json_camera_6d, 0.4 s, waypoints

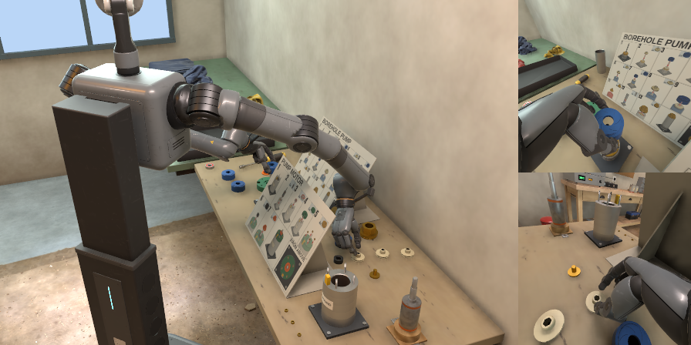R 318 251 1702, 40 88 25, -59 46 -66, 11, tips 17 27 123, 25 66 125, 6 44 74, -13 41 67. L 41 -23 1926, 51 82 26, -16 39 -91, 34, tips 16 -12 123, 27 -79 125, 6 -45 63, -14 -43 56. Base. Camera 1857, -2 -88 -48
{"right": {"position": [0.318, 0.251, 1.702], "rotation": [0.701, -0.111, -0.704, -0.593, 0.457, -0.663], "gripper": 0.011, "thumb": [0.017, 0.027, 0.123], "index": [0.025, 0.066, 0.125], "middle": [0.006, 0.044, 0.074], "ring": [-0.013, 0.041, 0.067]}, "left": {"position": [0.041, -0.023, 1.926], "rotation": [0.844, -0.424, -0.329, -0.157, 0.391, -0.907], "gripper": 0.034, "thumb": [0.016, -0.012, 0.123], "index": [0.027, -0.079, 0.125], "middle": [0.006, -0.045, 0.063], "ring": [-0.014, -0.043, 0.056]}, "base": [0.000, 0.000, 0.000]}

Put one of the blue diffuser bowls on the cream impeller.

{"right": {"position": [0.323, 0.263, 1.706], "rotation": [0.701, -0.113, -0.704, -0.592, 0.460, -0.662], "gripper": 0.014, "thumb": [0.017, 0.025, 0.124], "index": [0.026, 0.068, 0.125], "middle": [0.006, 0.044, 0.075], "ring": [-0.013, 0.040, 0.067]}, "left": {"position": [0.041, 0.033, 1.957], "rotation": [0.834, -0.436, -0.338, -0.147, 0.414, -0.898], "gripper": 0.019, "thumb": [0.018, -0.026, 0.122], "index": [0.026, -0.067, 0.123], "middle": [0.006, -0.044, 0.063], "ring": [-0.013, -0.043, 0.056]}, "base": [0.000, 0.000, 0.000]}
